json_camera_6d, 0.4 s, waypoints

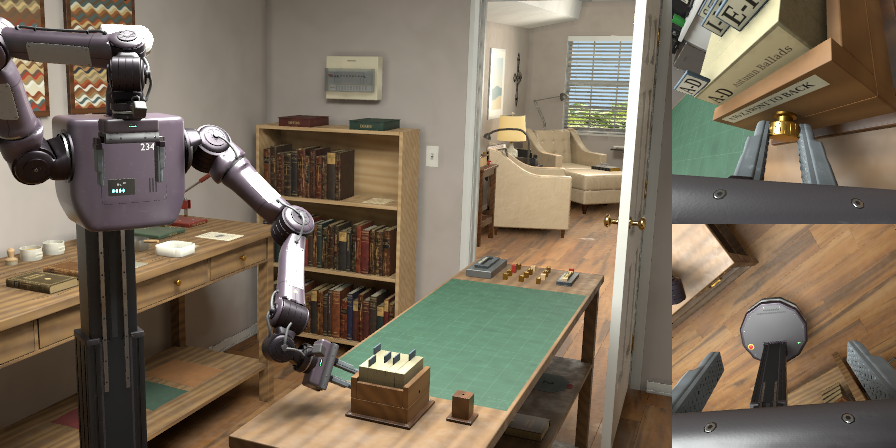R -418 -94 1681, -1 98 19, -84 9 -54, 110. L 46 372 1974, 86 41 30, -28 87 -40, 24. Base. Camera 1650, 1 -98 -19
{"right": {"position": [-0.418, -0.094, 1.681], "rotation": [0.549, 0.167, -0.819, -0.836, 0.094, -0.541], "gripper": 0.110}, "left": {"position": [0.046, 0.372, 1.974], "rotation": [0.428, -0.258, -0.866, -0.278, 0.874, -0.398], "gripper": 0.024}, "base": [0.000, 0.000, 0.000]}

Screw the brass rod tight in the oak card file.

{"right": {"position": [-0.418, -0.093, 1.680], "rotation": [0.549, 0.168, -0.819, -0.836, 0.093, -0.541], "gripper": 0.110}, "left": {"position": [0.047, 0.373, 1.972], "rotation": [0.363, 0.062, -0.930, -0.092, 0.995, 0.030], "gripper": 0.000}, "base": [0.000, 0.000, 0.000]}
